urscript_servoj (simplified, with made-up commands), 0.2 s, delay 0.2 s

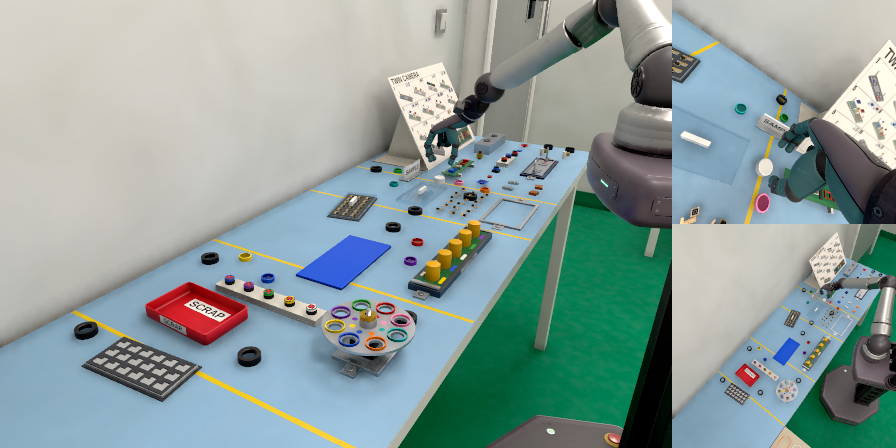R joints 89 71 44 77 -49 17 -7, 410 -527 70, 0 0 -100, 87 -50 0, 44, tips 15 18 124, 23 76 125, 6 76 125, -10 40 66, -21 39 60. Torso joints 759. Base. Camera 420 962 517, 18 -90 -41, -98 -19 0
servoj([1.5528, 1.2463, 0.7639, 1.3392, -0.8639, 0.2943, -0.1165])
rq_move(139)
set_thumb([0.015, 0.018, 0.124])
set_index([0.023, 0.076, 0.125])
set_middle([0.006, 0.076, 0.125])
set_ring([-0.010, 0.040, 0.066])
set_little([-0.021, 0.039, 0.060])
set_torso([0.759])
set_base([0.000, 0.000, 0.0000])

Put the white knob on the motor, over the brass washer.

servoj([1.5409, 1.2653, 0.7426, 1.3309, -0.8700, 0.2673, -0.1143])
rq_move(138)
set_middle([0.006, 0.077, 0.125])
set_ring([-0.011, 0.041, 0.066])
